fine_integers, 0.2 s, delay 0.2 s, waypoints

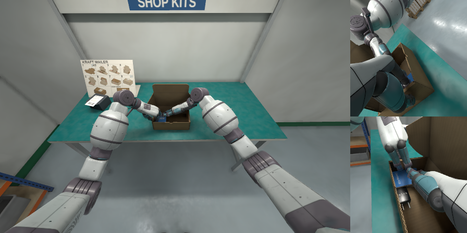R 680 -12 837, -42 10 -90, 57 81 -17, 36, tips 72 128 92, 38 178 119, 6 190 125. L 700 139 864, 29 -3 -96, -1 100 -4, 4, tips 22 -42 153, 31 -66 154, 6 -67 155. Base. Head 0 48. Camera 186 0 1457, 67 0 -74, 0 -100 0
68024,-1242,83736,-8604,-25603,516,3575,7183,12798,9172,3799,17782,11889,597,19046,12466,69997,13889,86401,-269,28495,-491,400,2224,-4212,15295,3087,-6589,15449,628,-6715,15464,0,0,0,-5,8361

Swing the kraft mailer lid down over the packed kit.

68024,-1242,82936,-8661,-25528,456,3613,7239,12838,9170,3740,17755,11886,589,18886,12595,69930,13857,86338,-279,28498,-480,0,2644,-6584,14475,2895,-5130,14775,661,-5964,15069,14,-5,2,-5,8336
